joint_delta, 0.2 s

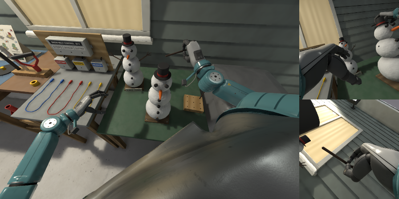R joints -34 52 26 138 -45 -42 85, 437 -454 445, 85 -37 -39, 41 -1 91, 0, tips 18 36 106, 19 53 108, 6 45 63. L joints 35 22 -40 77 113 -40 -54, 511 2 239, -1 -76 -65, -58 53 -62, 85, tips 15 3 125, 21 -97 125, 4 -96 125. Torso joints 356. Base. Head -33 54. Camera 113 -40 702, 49 -32 -81, -55 -84 0

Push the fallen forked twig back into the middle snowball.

R457454489498397509470501t501504498i501495497m500500500 L500500500500500500500501t499500500i500499500m500500500 E501500
